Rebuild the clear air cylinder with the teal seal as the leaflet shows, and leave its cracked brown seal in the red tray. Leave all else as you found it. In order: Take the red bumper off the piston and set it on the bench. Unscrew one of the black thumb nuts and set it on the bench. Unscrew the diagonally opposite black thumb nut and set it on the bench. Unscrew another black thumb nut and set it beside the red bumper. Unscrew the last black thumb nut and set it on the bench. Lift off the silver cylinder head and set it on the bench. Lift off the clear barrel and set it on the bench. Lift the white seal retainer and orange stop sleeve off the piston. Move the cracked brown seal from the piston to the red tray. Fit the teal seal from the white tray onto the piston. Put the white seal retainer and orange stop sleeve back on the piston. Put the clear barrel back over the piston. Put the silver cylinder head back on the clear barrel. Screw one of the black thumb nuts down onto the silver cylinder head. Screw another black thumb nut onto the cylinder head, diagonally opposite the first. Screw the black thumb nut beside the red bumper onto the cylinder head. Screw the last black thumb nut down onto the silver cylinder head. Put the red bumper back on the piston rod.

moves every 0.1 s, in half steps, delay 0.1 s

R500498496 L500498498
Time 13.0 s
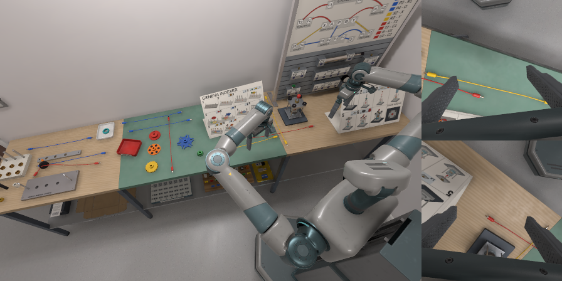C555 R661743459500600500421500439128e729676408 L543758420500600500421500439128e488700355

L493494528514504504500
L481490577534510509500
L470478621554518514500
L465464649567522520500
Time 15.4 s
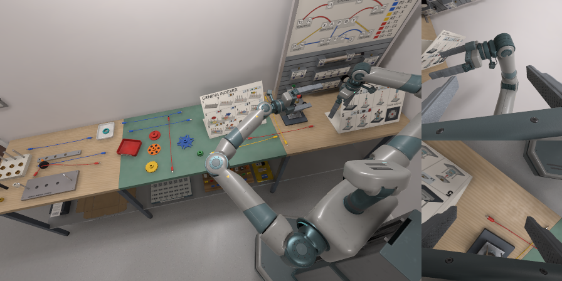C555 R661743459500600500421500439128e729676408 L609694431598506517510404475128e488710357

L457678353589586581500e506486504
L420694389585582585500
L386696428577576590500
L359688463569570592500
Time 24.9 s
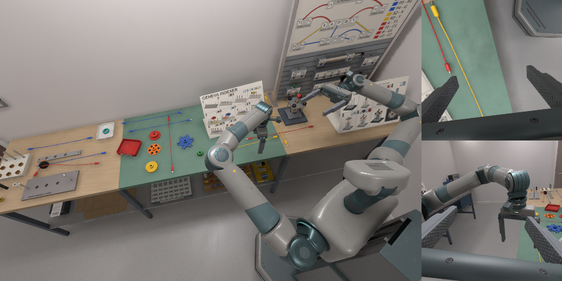C555 R601699425415513449452522585128e729715423 L543758420500600500506500400128e490686352

R505594522563472456500e445436546
R513586534559476454500e445432540
R523574543553480456500e453434530
R532562551551484456500e457438523
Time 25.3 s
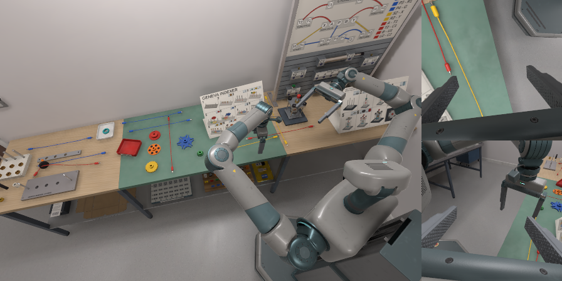C555 R601712428428545447443508582128e722707428 L543758419500600500506500400128e490686352

R538552559547486456500e459438519
R544540563545490457500e462436513
R548530564541492457500e464436509
R552518566539494459500e468438505
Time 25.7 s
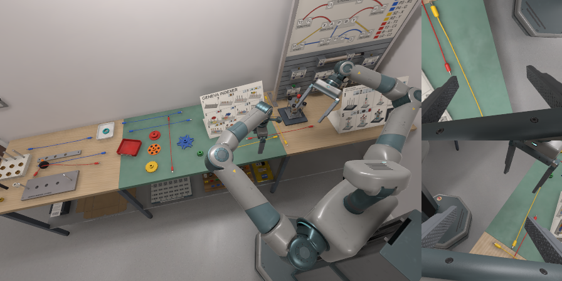C555 R607722437447573457437500578128e716698431 L543758419500600500506500400128e490686352

R556508566537496459500e472440501
R558498564535498461500e474442499
R558490560531500463500e478446495
R558484554529502465500e480450493
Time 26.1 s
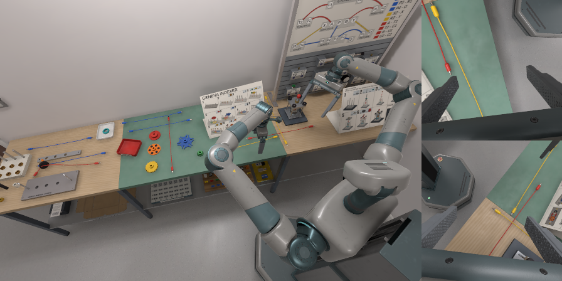C555 R616724449467590473435499576128e712688431 L543758419500600500506500400128e490686352

R556480550525504469500e482454493
R551478544523504471500e484458493
R549476538521504473500e486462492
R543476533519504475500e486466492
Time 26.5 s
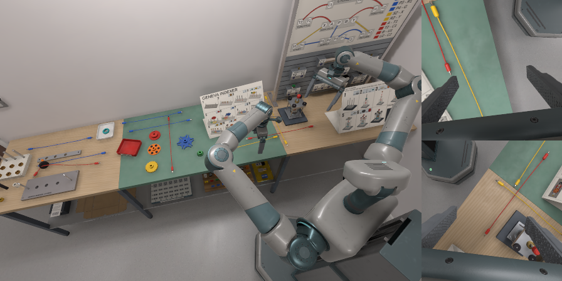C555 R626722459485598489436499577128e709679429 L543757419500600500506500400128e490686352

R539476527515504479500e488470492
R533478521511504484500e488474494
R527480515510504488500
R520484511508502490500
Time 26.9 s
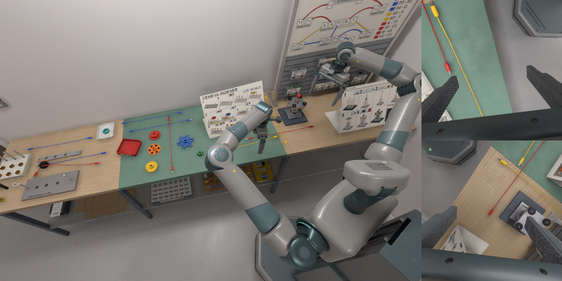C555 R632718463495600496438500578128e708675428 L543758419500600500506500400128e490686352

R514488506506502492500
R508492502
hold
hold
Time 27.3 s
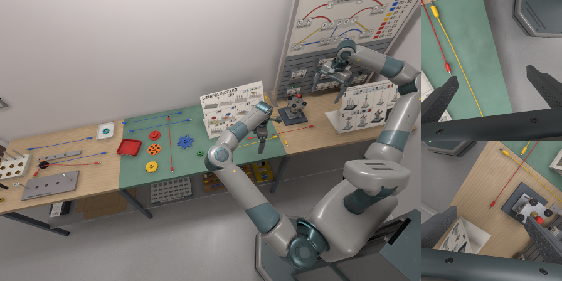C555 R635717465500600499439500579128e707674428 L543758419500600500506500400128e490686352

hold
L500474498
L500450498
L500428498500500502500
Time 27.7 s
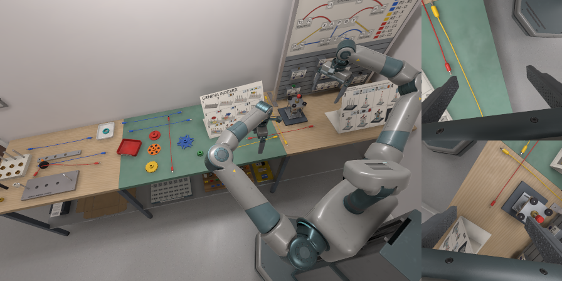C555 R635717465500600500439500579128e707674428 L543756420501600500507500400128e490686352

L500426496
L500446496
L500470496
hold
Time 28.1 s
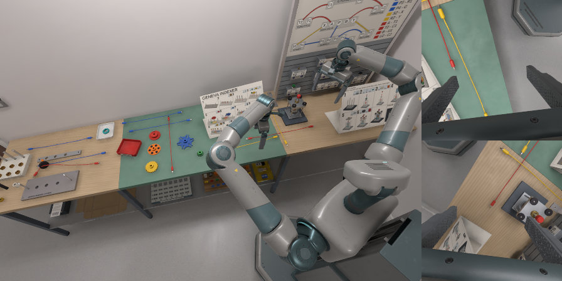C555 R635717465500600500439500579128e707674428 L543746419500600500506500400128e492680351

hold
hold
hold
B502500497
B506499488
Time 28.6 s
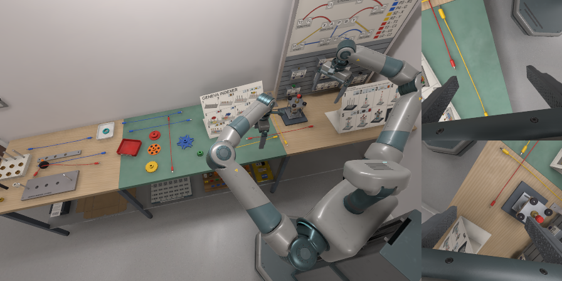C555 R635717465500600500439500579128e707673428 L543745420500600500506500400128e492679351

B513497475
B521496462
B527495451
B532493441
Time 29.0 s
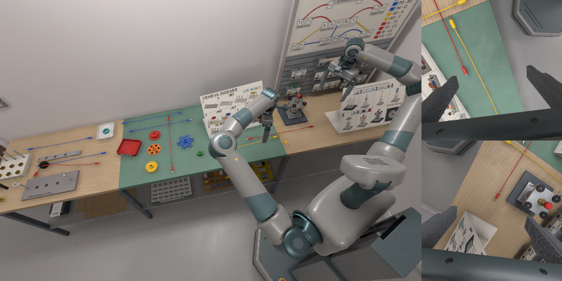C555 R649717470500600500448500585128e717674425 L553745434500600500496500400128e495680372

B536491433
B538491428
B539491425
B540490424
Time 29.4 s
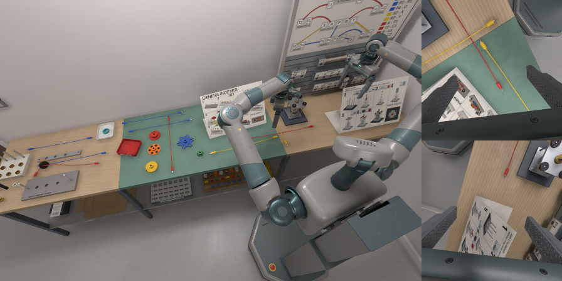C555 R675717474500600500465500594128e731674419 L574745457500600500477500403128e504679401

B539490426
B536492431
B533493438
B528494447
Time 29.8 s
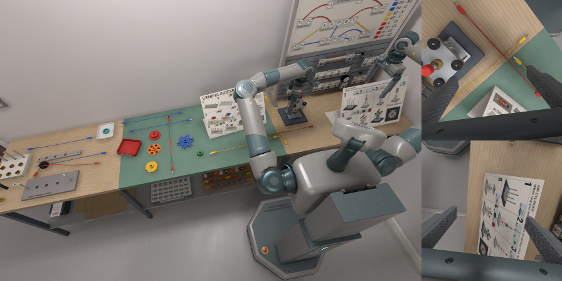C555 R705717473500600500485500599128e748674406 L603745477499600500457500410128e522679438

B522495458
B516497470
B509498483
hold
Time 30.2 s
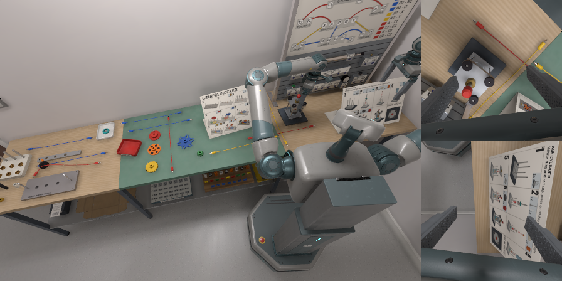C555 R721717469500600500497500600128e757674397 L620745486499600500447500415128e537679459

hold
hold
hold
hold
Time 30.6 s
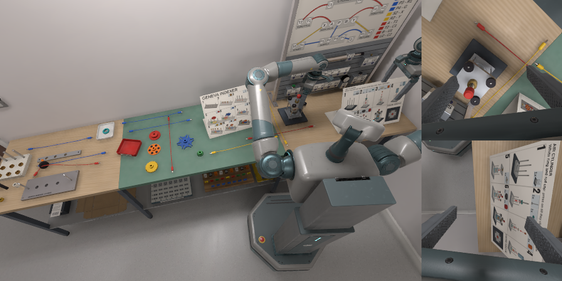C555 R721716468500600500497500600128e758673396 L620745485500600500447500415128e538679460

hold
hold
hold
E505499
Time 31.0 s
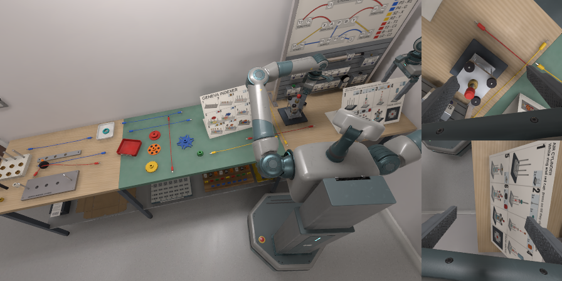C555 R721717469500600500497500600128e758674396 L620745486500600500447500415128e539679460

E520498
E546495
E576492
E605488
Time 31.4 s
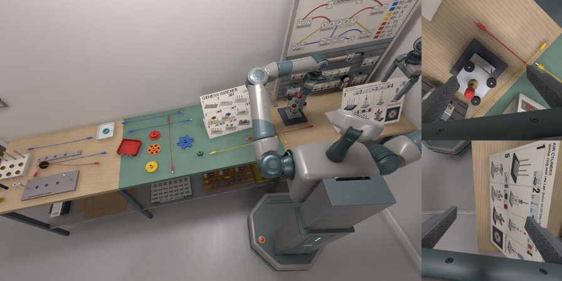C555 R721717469500600500497500600128e758674396 L620745486500600500447500415128e539679460

E629486
E648483
E661482
R498498498 E666482
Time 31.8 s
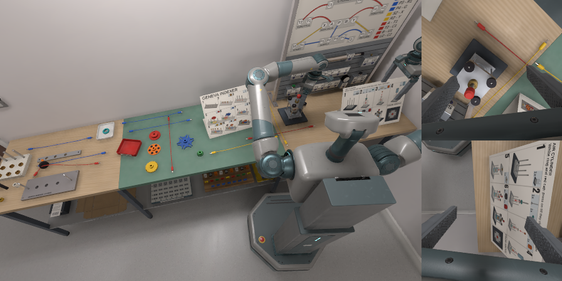C555 R721717469500600500497500600128e758674396 L620745486500600500447500415128e539679460

E663482
E653483
E636485
E612488
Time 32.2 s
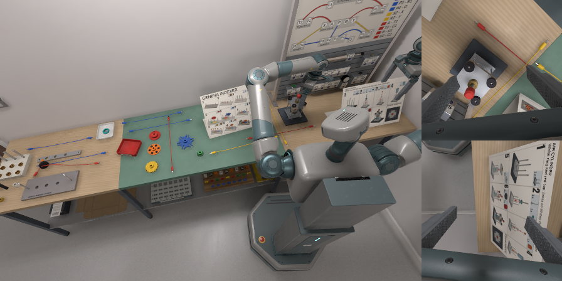C555 R721717469500600500497500600128e758674396 L620745486500600500447500415128e539679460

E583491
E551494
hold
hold
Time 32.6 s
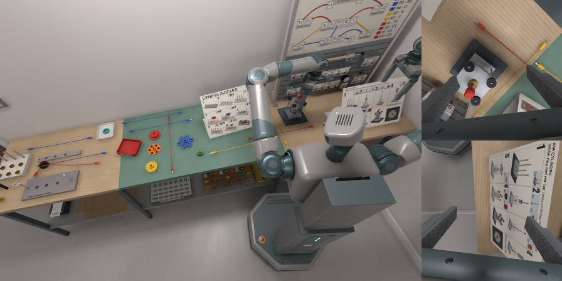C555 R721717469500600500497500600128e758674396 L620745486500600500447500415128e539679460

hold
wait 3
E499501
E487506
E461516
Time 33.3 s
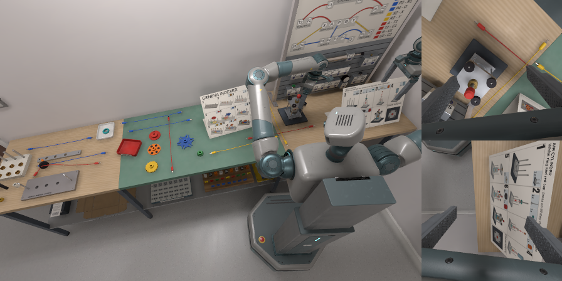C555 R721717469500600500497500600128e758674396 L620745486500600500447500415128e539679460

E427530
E395543
E375552
E369554
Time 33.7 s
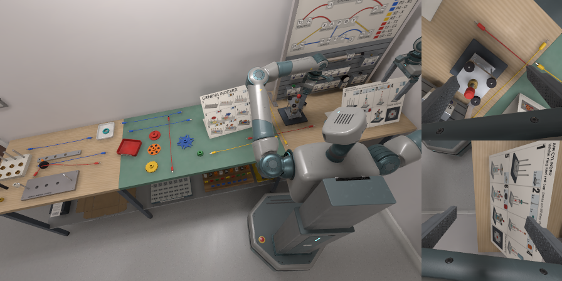C555 R721717469500600500497500600128e758674396 L620745486500600500447500415128e539679460

E379550
E404539
E440524
hold
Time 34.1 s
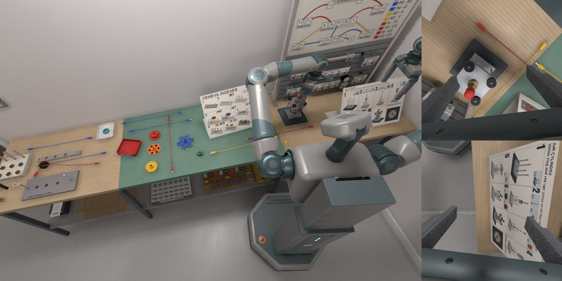C555 R721717469500600500497500600128e758674396 L620745486500600500447500415128e539679460

hold
hold
hold
hold
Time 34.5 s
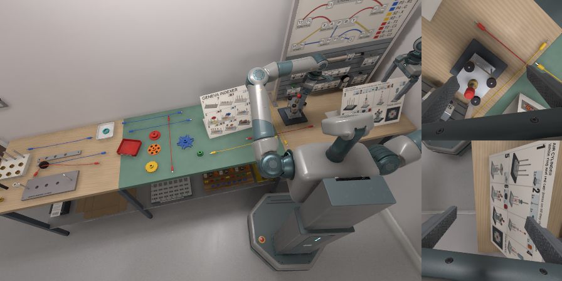C555 R721717469500600500497500600128e758674396 L620745486500600500447500415128e539679460

hold
L493484517500526500483
L486468538500556500460
L480454559500584500472e510524510
L476446571500600500500
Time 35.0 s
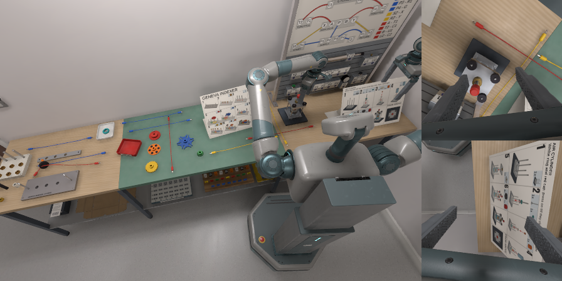C555 R721717469500600500497500600128e758674396 L619742489500600500433500426083e539680460

L474454568500598500489
L476476559500584500500
L484494540500560500500
L489500522502536500500
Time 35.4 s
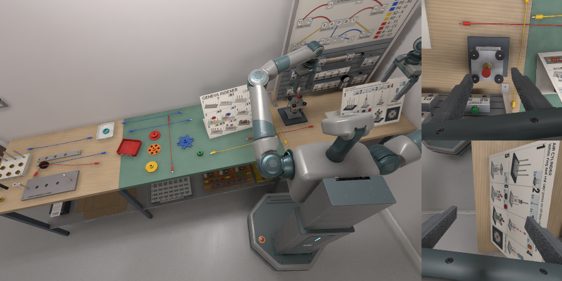C555 R721717469500600500497500600128e758673396 L615736500500600499405500470072e540683462

L495500507502516500500
hold
L498498498
hold
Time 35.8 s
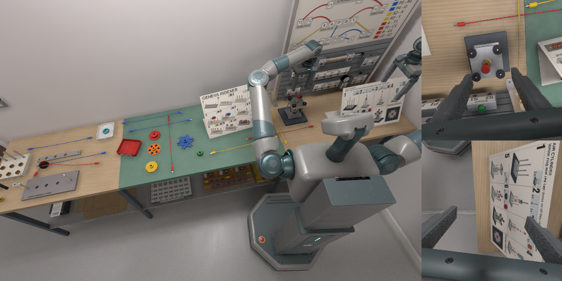C555 R721717469500600500497500600128e758673396 L615736502500600500402500480072e541685462

L500500498500500500468
L512514500
L522530504500500500478
L522554504
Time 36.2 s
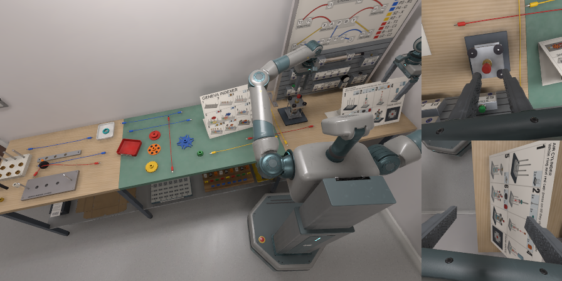C555 R721717469500600500497500600128e758673396 L616737503500600500402500480038e541685462

L514570503
L504576499
L500572498
L496548497
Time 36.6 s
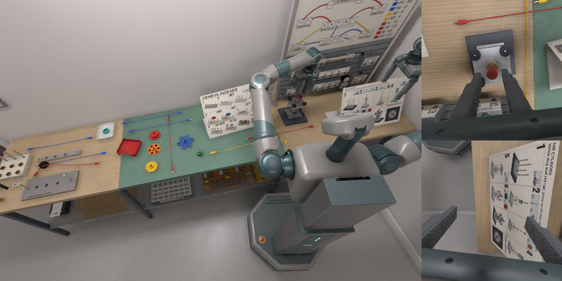C555 R721717469500600500497500600128e758673396 L619749503500600500402500480038e543691464

L498526498
hold
hold
hold
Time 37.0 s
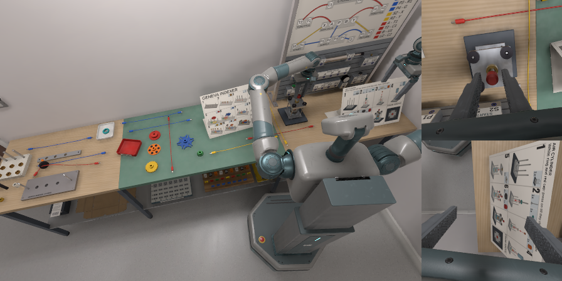C555 R721717469500600500497500600128e758673396 L619754503500600500402500480038e543694465

L496498497500500500462
hold
hold
hold
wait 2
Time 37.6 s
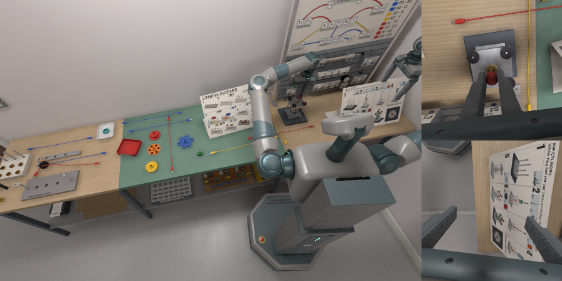C555 R721717469500600500497500600128e758673396 L618754503500600500402500480021e542694465

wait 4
L498476498
L498456498
L498434498
L497426495
L491426494
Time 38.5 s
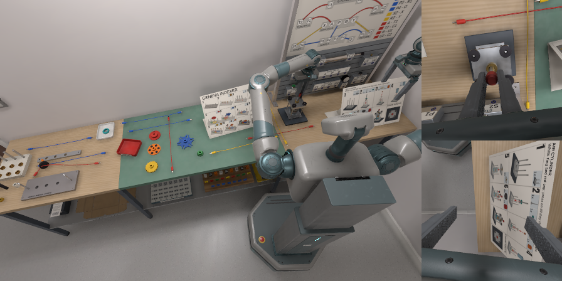C555 R721717469500600500497500600128e758673396 L618749503500600500402500480021e543692464

L478432488500504500500
L454480475500508500500
L426528461500514500500
L402568450500518500500e383534495
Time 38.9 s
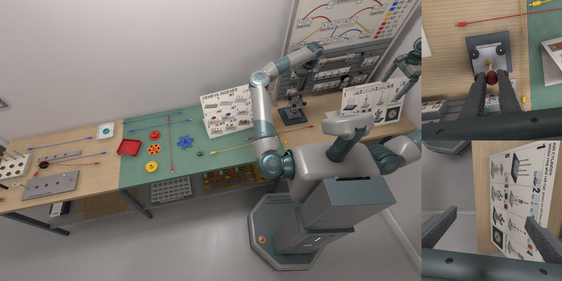C555 R721717469500600500497500600128e758673396 L616739502500600500402500482021e541686463

L387590441498522500500
L382600436498524500500
L381606434498524500500
L380608436498524500500
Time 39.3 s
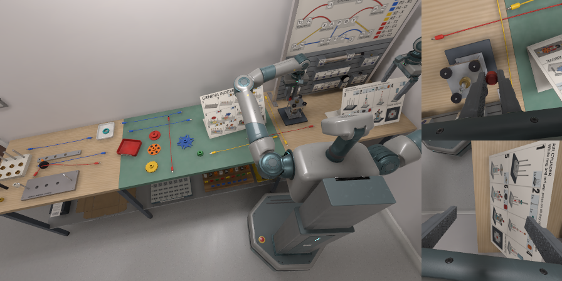C555 R721717469500600500497500600128e758674396 L599752494500600501400500493021e520693461

L380608436498524500500
L380606436498524500500
L380606436498522502500
L384604436500522502500e393562444
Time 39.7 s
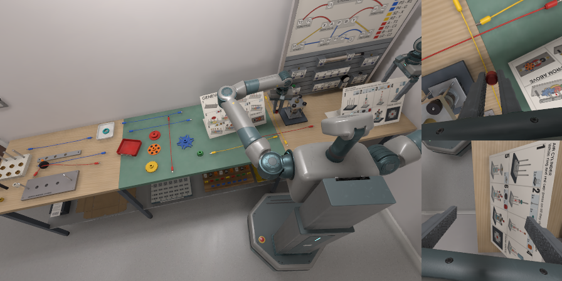C555 R721717469500600500497500600128e758674396 L577772482500600501400500509021e494708454

L392602440500520502500e398556439
L414594452500516500500
L439586466500512500500
L467576481
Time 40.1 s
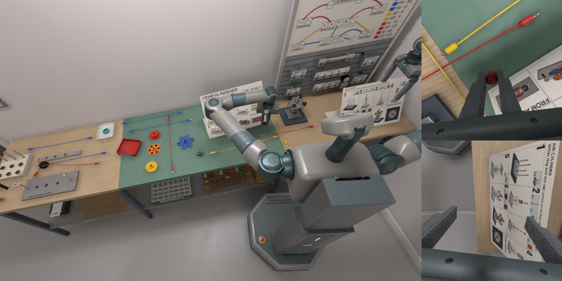C555 R721717469500600500497500600128e758674396 L562787474500600501402500518021e482714446

L483566491
L495546495
L498524498500500500517
hold
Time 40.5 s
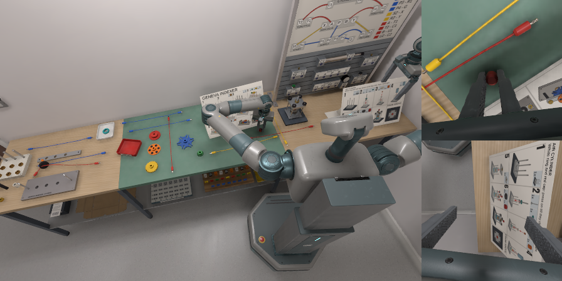C555 R721717469500600500497500600128e758674396 L558798472500600500402500521021e478721444

L498500498
L498498498
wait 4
L500498500
hold
hold
hold
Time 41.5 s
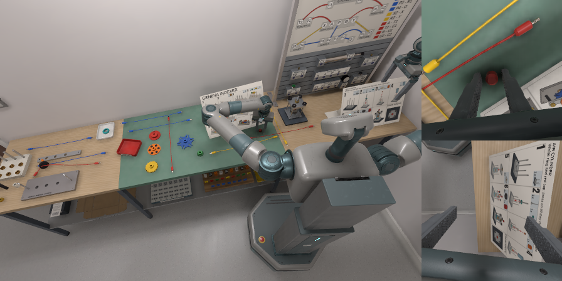C555 R721717469500600500497500600128e758674396 L558799472500600500402500521038e478722444

L498476498
L504450501500502500500
L529422510500508500500
L561406522500514500500
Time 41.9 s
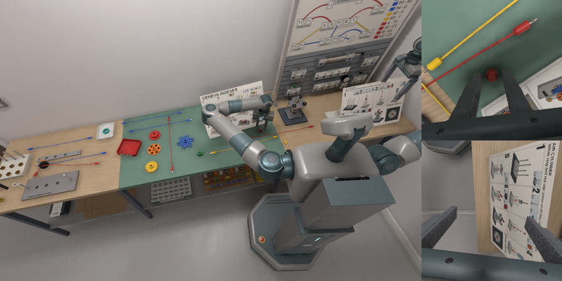C555 R721717469500600500497500600128e758674396 L559793473500600500403500522038e479719445

L593402535500520500500e586440558
L614402543500526500500
L625404547500528500500
L629406548500530500500
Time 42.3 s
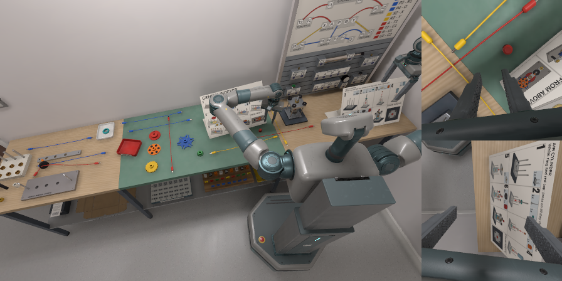C555 R721717469500600500497500600128e758674396 L576777479500600500406500535038e495709454

L631408548500530500500
L629408550500530500500
L627410547500530498500
L620414544502528498500e630454526
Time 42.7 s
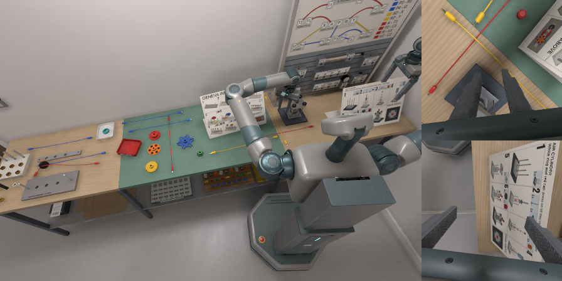C555 R721717469500600500497500600128e758674396 L595764487499600499413500549038e511703461

L595444535502522498500e605466517
L567476523502516498500
L534498513
hold
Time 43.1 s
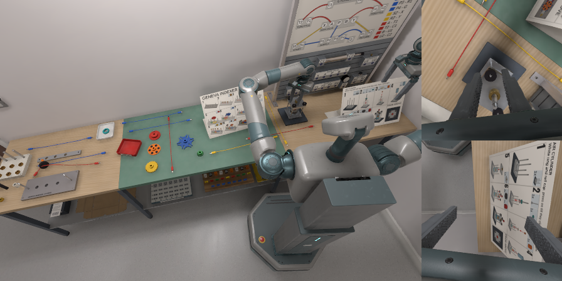C555 R721717469500600500497500600128e758674396 L610756493500600499419500559038e529697464

L504500501
hold
hold
hold
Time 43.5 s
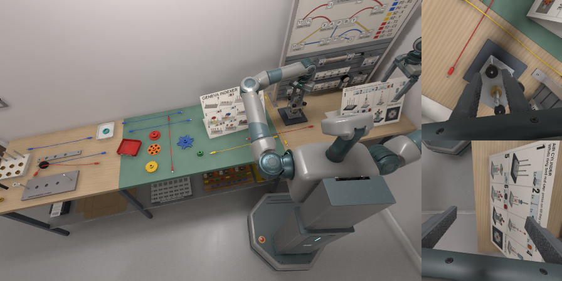C555 R721717469500600500497500600128e758674396 L612756493500600500420500560038e531697465

L498516498
L496536497
L496552497
L496552497
